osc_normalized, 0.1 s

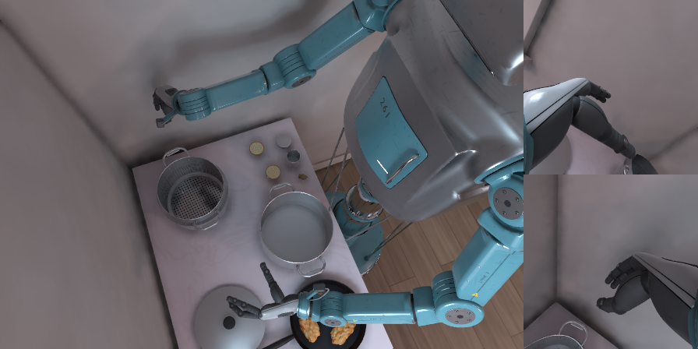R 588 -359 398, 35 -5 -94, 12 -99 10, 32, tips 15 23 125, 21 70 125, 4 71 125. L 509 174 361, 44 -89 -13, -90 -44 -2, 96, tips 15 12 123, 21 -106 124, 4 -106 125. Base. Camera 507 281 1380, -12 -34 -93, -94 33 0

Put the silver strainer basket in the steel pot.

[0.003, 0.001, -0.083, 0.000, 0.000, 0.000, 0.33, 0.000, 0.000, 0.000, 0.000, 0.000, 0.000, 0.000, 0.000, 0.000, -0.005, -0.002, -0.076, 0.000, 0.000, 0.000, -1.00, 0.000, 0.000, 0.000, 0.000, 0.000, 0.000, 0.000, 0.000, 0.000, 0.000, 0.000, 0.000]
